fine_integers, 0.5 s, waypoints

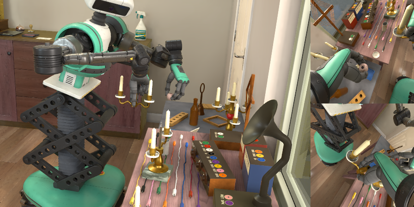R 351 -267 201, 1 -15 -99, -20 97 -15, 17, tips 15 30 124, 24 61 126, 7 62 126, -10 43 55, -22 42 51. L 475 -105 196, -29 -10 -95, -78 60 17, 25, tips 15 -25 124, 23 -66 125, 6 -66 124, -10 -43 56, -22 -42 51. Base. Camera 695 -1703 703, -17 93 -32, 98 20 6
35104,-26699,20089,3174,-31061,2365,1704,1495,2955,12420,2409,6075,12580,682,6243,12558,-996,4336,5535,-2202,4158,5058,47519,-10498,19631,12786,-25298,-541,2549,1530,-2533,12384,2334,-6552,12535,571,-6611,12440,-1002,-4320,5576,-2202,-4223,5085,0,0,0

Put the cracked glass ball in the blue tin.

35192,-26728,20057,3174,-31316,1423,182,1652,4227,12049,2254,5347,12368,637,5485,12218,-1009,4359,5519,-2135,4156,5138,47588,-10010,17609,11945,-26565,-454,1090,1489,-3504,12229,2264,-6057,12413,571,-6111,12340,-1032,-4259,5600,-2150,-4181,5115,4,-14,0
